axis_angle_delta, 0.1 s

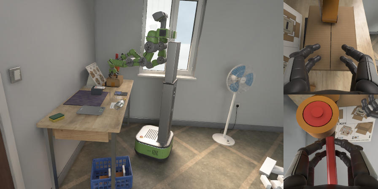R 692 -198 317, 82 20 -54, -23 97 2, 15, tips 19 -17 147, 18 15 145, -18 16 147, -18 -16 146. L 653 -54 135, 16 -55 -82, -96 -28 0, 54, tips 18 36 147, 18 -35 146, -18 -35 147, -18 35 147. Base. Camera -448 1866 657, 32 -89 -33, -93 -36 6

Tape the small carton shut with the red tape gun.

right position: -0.1 0.6 -0.2; rotation: -0.97 0.08 0.23 0.4; gripper: 0.1; thumb: -0.1 2.6 -1.3; index: -0.1 -3.2 -1.6; middle: -0.1 -3.5 -2.0; ring: -0.1 3.1 -1.6
left position: -0.1 0.0 -0.3; rotation: 0.25 0.97 0.05 0.3; gripper: 5.5; thumb: 0.0 0.0 0.0; index: 0.0 0.0 0.0; middle: 0.0 0.0 -0.1; ring: 0.0 0.2 0.1
base: 0.0 0.0 0.0
